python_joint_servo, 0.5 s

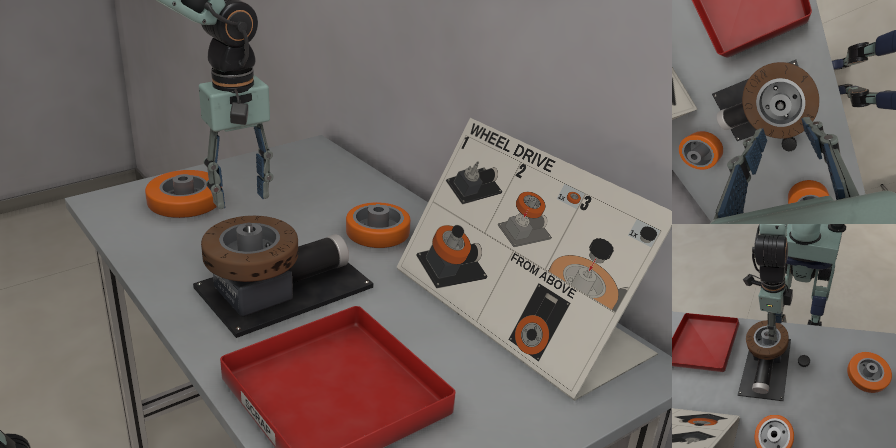R joints 10 34 16 93 -11 54 -84, 560 16 195, 1 1 -100, -100 -5 -1, 64. Torso joints 416. Base. Camera 236 -1091 779, 36 79 -49, 91 -41 0
arm.servo_j([0.177, 0.594, 0.281, 1.625, -0.186, 0.941, -1.458])
arm.gripper.move(0.064)
torso.move(0.416)
base.move(0.000, 0.000, 0.000)

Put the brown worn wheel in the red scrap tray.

arm.servo_j([0.225, 0.655, 0.259, 1.658, -0.206, 0.848, -1.505])
